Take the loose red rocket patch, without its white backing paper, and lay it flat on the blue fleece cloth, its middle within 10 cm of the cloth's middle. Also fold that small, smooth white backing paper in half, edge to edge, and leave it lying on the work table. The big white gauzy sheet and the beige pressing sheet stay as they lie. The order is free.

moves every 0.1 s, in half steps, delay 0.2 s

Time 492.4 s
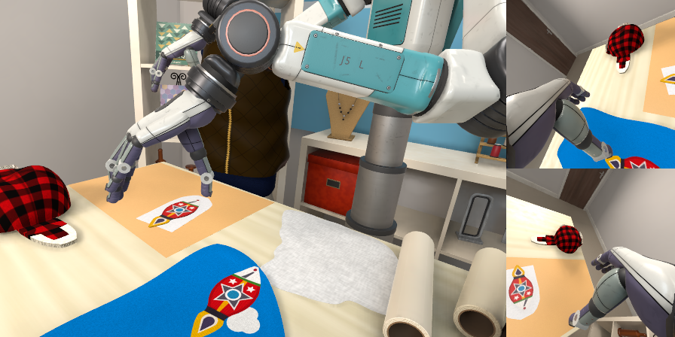C519 R457519438500600500401500486093t515490622i521603619m504605623r487605619l472601598e517491514 L474544341500600500599500514093t515510622i521397619m504395623r487394619l472398598e580504341

hold
R502510480500492500500t500504500i500497501m500496500r500496500l500498501
R504528446500476500500t500507500i500494502m500493500r500493500l500495503
R504540431500468500500t500510500i500491503m500490500r500490500l500493504
R504544436500466500500t500511500i500490503m500489500r500490500l500494503
R507550448499466503500t500506501i500497501m500498500r500495500
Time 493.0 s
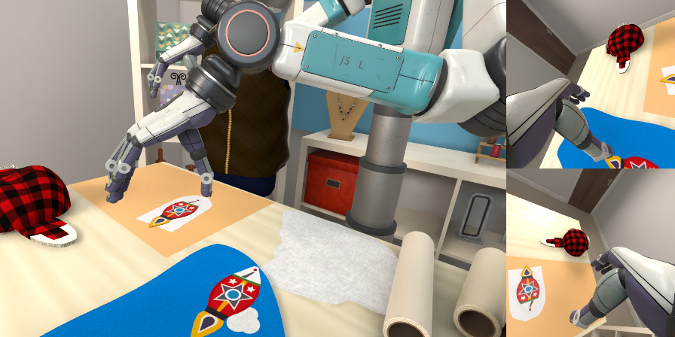C519 R457524429500600501404500472086t515497622i521598621m504599623r488598620l472597601e517492509 L474544341500600500599500514093t515510622i521397619m504395623r487394619l472398598e580504341

R507554458499466503500t501522500i499490502m500494500r500495500l501496502
R509558464501466502500t500501500i500498501m500498500r500499500l501498501
R511560468502466504500t500502500i500497501m500498500r500498500l500498501
R512564471502466504500t501514498i500489501m500493500
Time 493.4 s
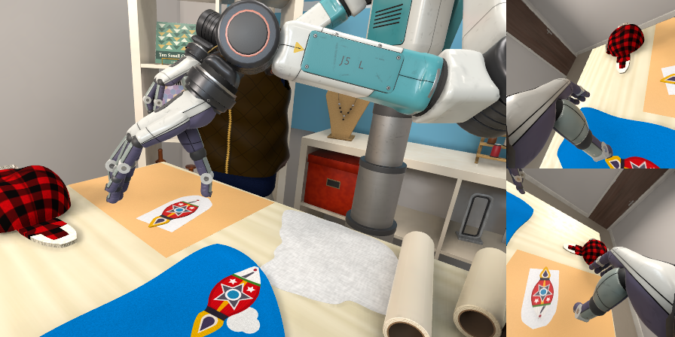C519 R459536419499600501415500448062t515513623i521588623m504591623r488592620l472592603e518494505 L474544341500600500599500514093t515510622i521397619m504395623r487394619l472398598e580504341

R513566473501466502500t500496499i500501500m500499500
R514570477499466503500e502504488
R517574482499466503500
R517576489501466502500
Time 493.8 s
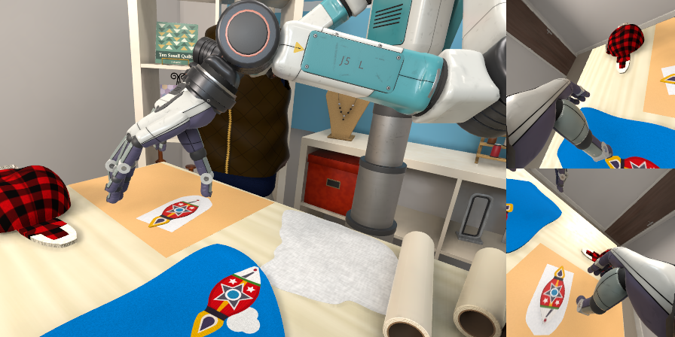C519 R462551412497600502431499427063t515510622i521587623m504589623r488591620l472591604e519496502 L474544341500600500599500514093t515510622i521397619m504395623r487394619l472398598e580504341

R519580492501466502500 L503498501
R514560497502476504500
R506526500501490502500
hold
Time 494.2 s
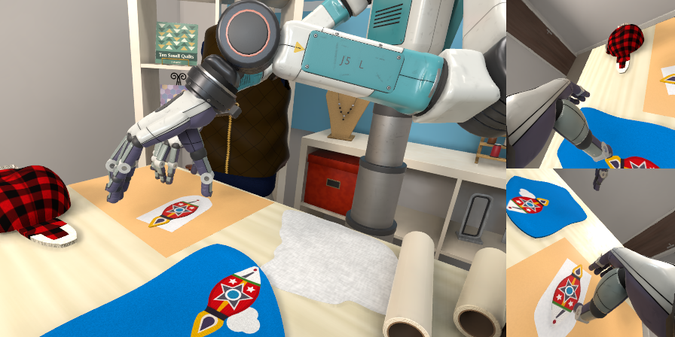C519 R465567411495600502450499413070t515505622i521590623m504590623r488591620l472591604e520498498 L474544341500600500599500514093t515510622i521397619m504395623r487394619l472398598e580504341

hold
hold
hold
R502518499500498500500
R504538498
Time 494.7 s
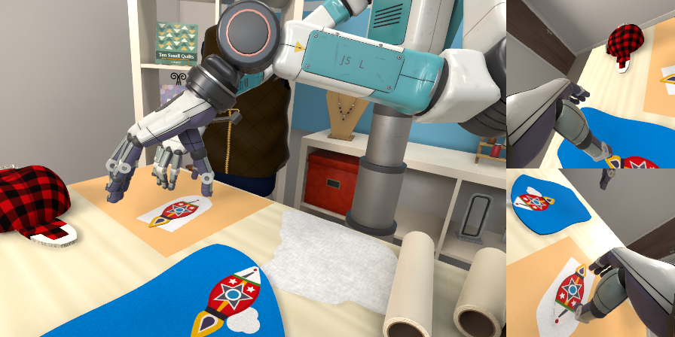C519 R465568411495600501451499413070t515505622i521590623m504590623r488591620l472591604e520498498 L474544341500600500599500514093t515510622i521397619m504395623r487394619l472398598e580504341

R504542498
R504536498
R504532498
R500528500
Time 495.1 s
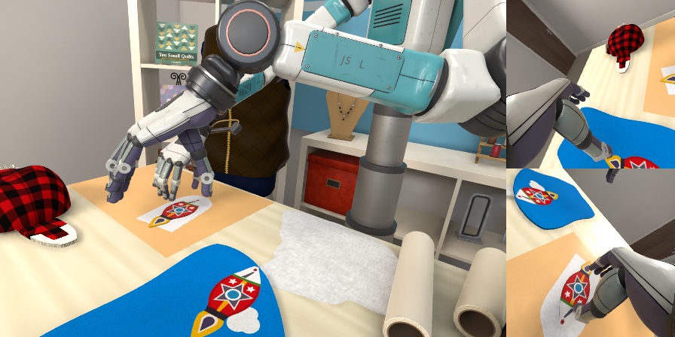C519 R466576410495600501452499412070t515505622i521590623m504590623r488591620l472591604e522500494 L474544341500600500599500514093t515510622i521397619m504395623r487394619l472398598e580504341

R500524500
R500520500
R501512502
hold
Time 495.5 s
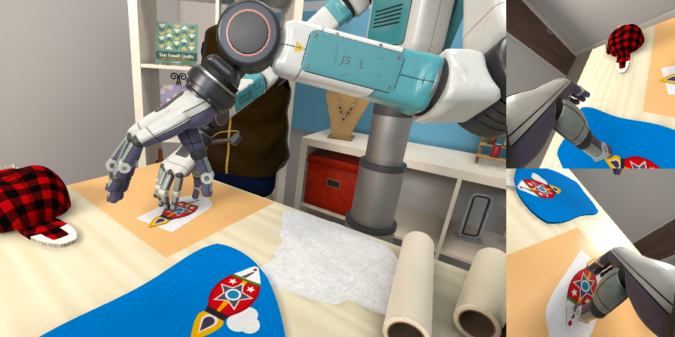C519 R466582410495600501452499412070t515505622i521590623m504590623r488591620l472591604e523501491 L474544341500600500599500514093t515510622i521397619m504395623r487394619l472398598e580504341

hold
R500498500
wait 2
R500500500
R500504500
R500506500
R500506500
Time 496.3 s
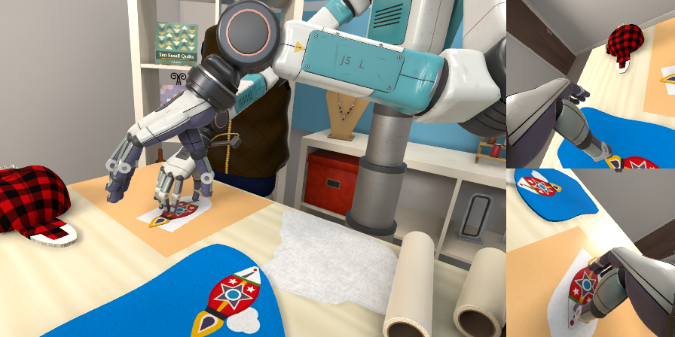C519 R466583410495600501452499412070t515505622i521590623m504590623r488591620l472591604e523501490 L474544341500600500599500514093t515510622i521397619m504395623r487394619l472398598e580504341

R500506500
R500506500
R501506502
R501508502
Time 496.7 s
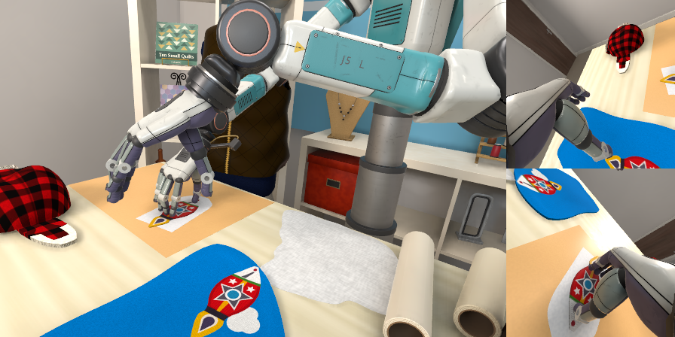C519 R465584410495600501452499412070t515505622i521590623m504590623r488591620l472591604e523501489 L474543341500600500599500514093t515510622i521397619m504395623r487394619l472398598e580504341

Rt500501500
hold
hold
hold
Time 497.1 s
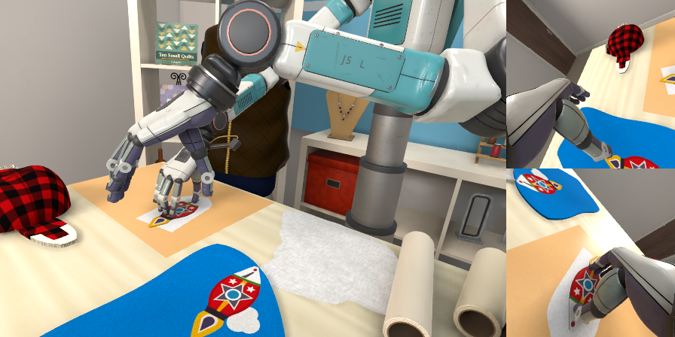C519 R465584410495600502452499412071t515504622i521590623m504590623r488591620l472591604e523501489 L475543341500600500599500514093t515510622i521397619m504395623r487394619l472398598e580504341

Rt500502501
hold
Rt500503500i500498500m500498500r500498500l500498501
Rt500507500i500496501r500494500l501495502
Rt500502500i500499500m500499500r500500499l500499500
Rt500504500i500497500m500499500r500498500l500499500
Rt501515500i500491501m500496500r500496500l500497501
Rt502528496i500485500m500492499r500494500l500495501
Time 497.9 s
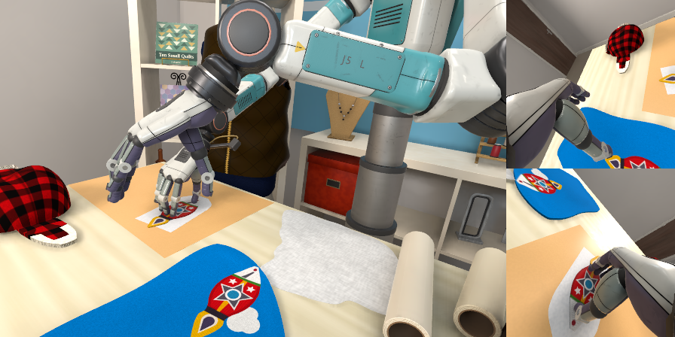C519 R465584410495600502452499412067t515506622i521588623m504589623r488588619l472588605e523501488 L475543341500600500599500514093t515510622i521397619m504395623r487394619l472398598e580504341

Rt504541490i499478498m500488498r500494500l500495501
R503510501t503531492m500490499r500496500l500496501
Rt502518494i500485497m500489499r500494500l500495501
Rt498471507i501518501m500506501r500502500l501500500
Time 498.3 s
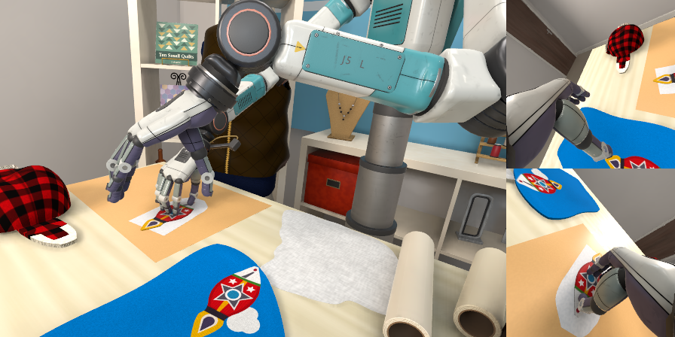C519 R465584410495600501452499412023t517536617i520570623m504579622r488582619l472583606e523501488 L474544341500600500599500514093t515510622i521397619m504395623r487394619l472398598e580504341

R500500500500500500500i501525501
Rt498471506i501529500m500512501
Rt499483502i501520498m500504501l500501500
R502504504t499489501i500501500
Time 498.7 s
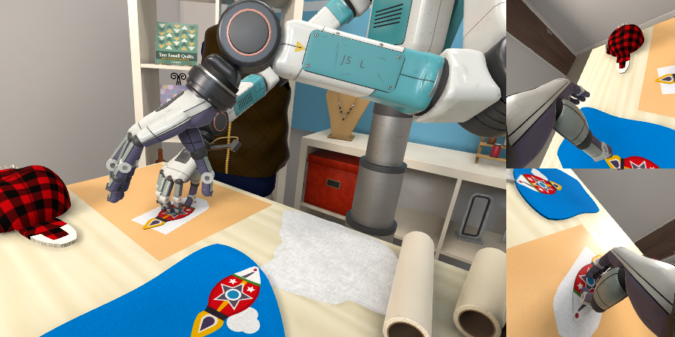C519 R465584409494600501452498412045t516522621i521582623m504582623r488583619l473582606e523501488 L474543341500600500599500514093t515510622i521397619m504395623r487394619l472398598e580504341

Rt500491501i500493501m500499500
Rt500493500i500490501l500502500
hold
hold
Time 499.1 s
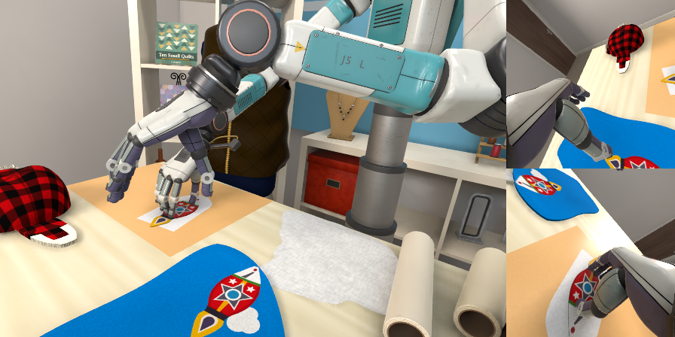C519 R465584409495600501452498412060t514512622i521589623m504584623r488583619l473583606e523501488 L474543341500600500599500514093t515510622i521397619m504395623r487394619l472398598e580504341

Rt501496501i500501500m500501500r500502500l500502500
R502500504t501502501i500497500m500499500r500498500l500498501
R502496504t501504500i500496500m500498500r500496500l500496501
R502496504498500494500t501502500i500499500m500501500r500499500l500499500
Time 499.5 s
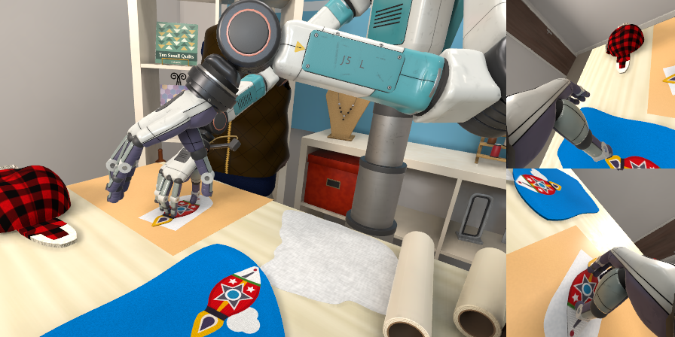C519 R465584409495600501452499412060t515508622i521583623m504584623r488584619l472585605e523501489 L474544341500600500599500514093t515510622i521397619m504395623r487394619l472398598e580504341

R500498504494498492500t500495500i500508500m500507500r500507500l500507498
R499498507494498490500t500490500i500513499m500511500r500513500l500510497
R499498509495498489500l500509497
R500498511495498489500m500505500l500505498
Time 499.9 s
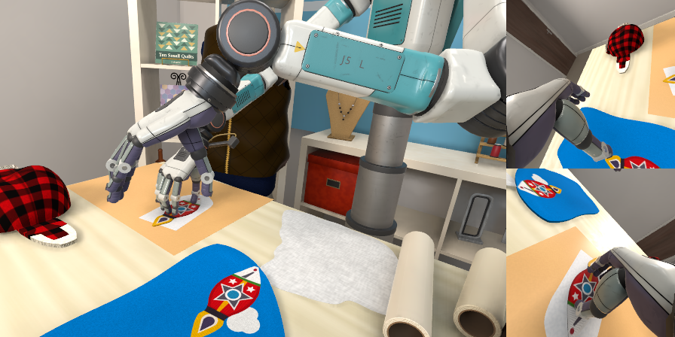C519 R466583410501600498452499412067t515506622i521588623m504589623r488588620l472589604e522500489 L474544341500600500599500514093t515510622i521397619m504395623r487394619l472398598e580504341

R503500512496498491500
R501500508498498494500
hold
hold
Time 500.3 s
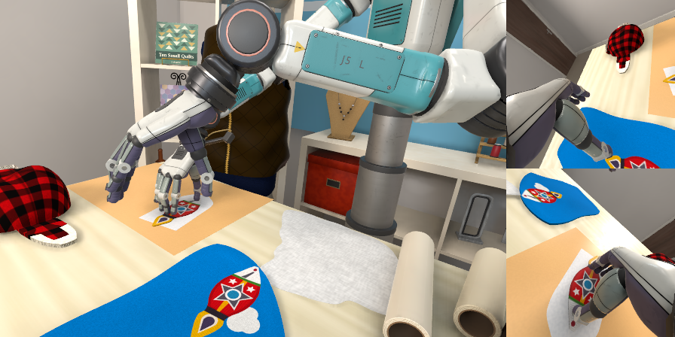C519 R466583412507600496454500411077t515502622i521593622m504594623r488594619l472594602e522500489 L474544341500600500599500514093t515510622i521397619m504395623r487394619l472398598e580504341

hold
R503502501
R503504501
R502506499
R500508500
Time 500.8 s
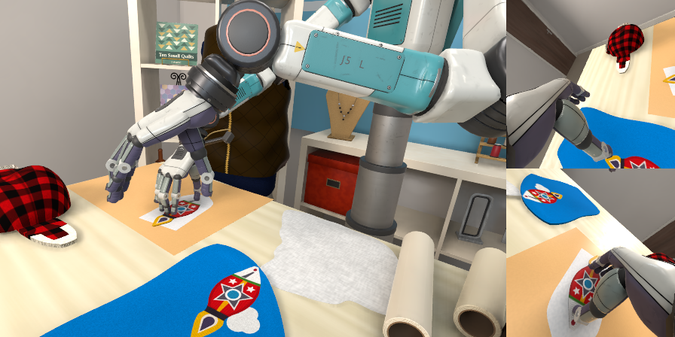C519 R466584412507600496454500411077t515502622i521593622m504594623r488594619l472594602e522500489 L474544341500600500599500514093t515510622i521397619m504395623r487394619l472398598e580504341

R502510499m500501500
R503510501t499500500
hold
hold
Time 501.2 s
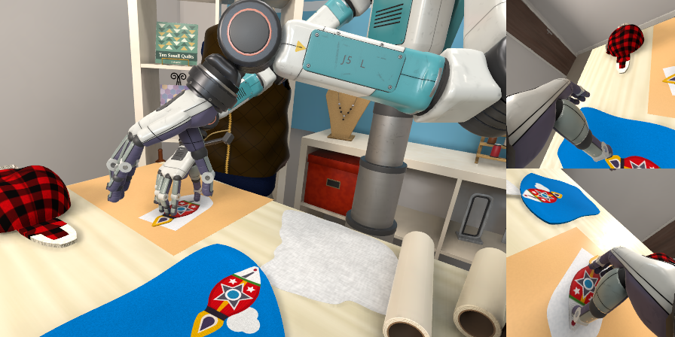C519 R466584412507600496454500411077t516501622i521593622m504593623r488594619l472594602e522500488 L475543341500600500599500514093t515510622i521397619m504395623r487394619l472398598e580504341

Rm499503500
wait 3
Rt499502500i500499500m500499500r500498500l500498501
Rt500507500i500496500m500498500r500494500l500495502
Rt500512500i500494501m500496500r500494500
Rt500515500i500493501m500494500r500493500l500495502
Rt500513500r500497500
Rt499507500i499500500m500496500r500501500l500501500
